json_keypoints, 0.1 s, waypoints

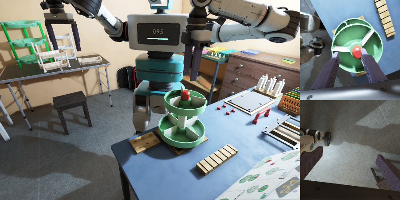R 183 -487 341, 0 0 -100, 0 -100 0, 128. L 332 161 295, 1 0 -100, 90 44 1, 51. Base. Camera 928 126 517, -85 -18 -50, -21 98 0
{"right": {"points": [182.8, -486.8, 461.0, 182.8, -412.9, 340.9, 182.9, -560.9, 341.1]}, "left": {"points": [330.9, 161.3, 415.3, 363.5, 177.0, 295.5, 299.7, 145.6, 295.1]}, "base": [0.0, 0.0, 0.000]}

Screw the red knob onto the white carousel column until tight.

{"right": {"points": [183.3, -486.2, 461.3, 183.2, -412.4, 341.2, 183.4, -560.4, 341.4]}, "left": {"points": [319.6, 165.7, 421.8, 351.5, 181.6, 301.8, 287.8, 150.0, 301.8]}}
